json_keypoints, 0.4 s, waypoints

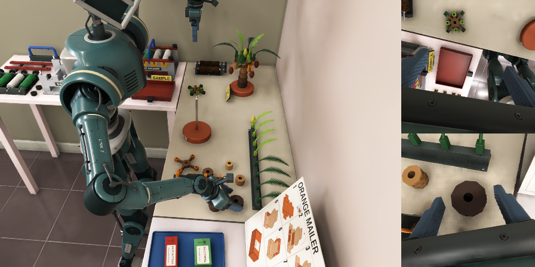R 503 -282 902, 64 29 -71, 41 -91 0, 73. L 315 400 1211, 0 0 -100, 0 -100 0, 110. Base. Camera 429 -978 1823, -5 75 -66, 100 7 0
{"right": {"points": [426.2, -316.7, 987.2, 484.3, -239.7, 902.0, 522.5, -324.5, 902.2]}, "left": {"points": [314.6, 399.7, 1331.2, 315.0, 334.7, 1211.2, 314.7, 464.7, 1211.2]}, "base": [0.0, 0.0, 0.000]}

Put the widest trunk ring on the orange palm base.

{"right": {"points": [434.3, -312.3, 965.0, 492.4, -235.3, 879.7, 530.6, -320.1, 879.9]}, "left": {"points": [314.8, 399.7, 1331.2, 315.1, 334.7, 1211.2, 314.8, 464.7, 1211.2]}, "base": [0.0, -0.2, 0.000]}
